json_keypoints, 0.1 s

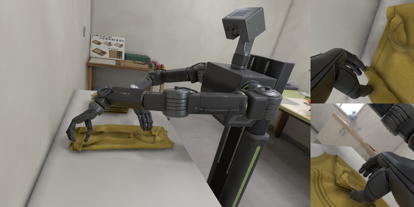R 418 -14 47, -13 47 -87, -22 85 49, 40, tips 12 13 105, 18 66 105, 3 66 105, -11 66 102, -23 67 92. L 692 54 38, 0 56 -83, -100 0 0, 30, tips 12 -18 104, 18 -61 105, 3 -61 105, -11 -61 102, -23 -62 92. Base. Camera 620 701 472, -28 -89 -37, -96 24 15
{"right": {"points": [432.9, -70.7, 152.3, 424.3, -39.9, 32.8, 410.8, 11.0, 62.0], "thumb": [12.3, 13.0, 104.7], "index": [17.5, 65.6, 105.1], "middle": [3.4, 65.8, 105.3], "ring": [-10.9, 66.1, 101.9], "little": [-23.4, 67.5, 91.7]}, "left": {"points": [692.4, -12.6, 137.6, 667.2, 54.2, 38.0, 717.0, 54.3, 37.9], "thumb": [12.3, -18.2, 104.2], "index": [18.0, -60.6, 104.8], "middle": [3.1, -60.8, 105.1], "ring": [-10.6, -61.3, 101.8], "little": [-23.0, -62.5, 91.9]}, "base": [0.0, 0.0, 0.000]}

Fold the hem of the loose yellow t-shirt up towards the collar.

{"right": {"points": [431.3, -69.2, 157.6, 424.4, -42.7, 36.9, 411.0, 9.5, 64.2], "thumb": [12.5, 12.7, 104.7], "index": [17.5, 65.7, 105.0], "middle": [3.4, 65.9, 105.3], "ring": [-10.9, 66.2, 101.9], "little": [-23.3, 67.9, 91.7]}, "left": {"points": [692.7, -11.6, 144.6, 667.6, 51.8, 42.7, 717.7, 51.9, 42.8], "thumb": [12.5, -18.0, 104.2], "index": [17.9, -60.7, 104.8], "middle": [3.2, -60.9, 105.0], "little": [-22.9, -62.7, 91.9]}, "base": [0.0, 0.1, 0.000]}
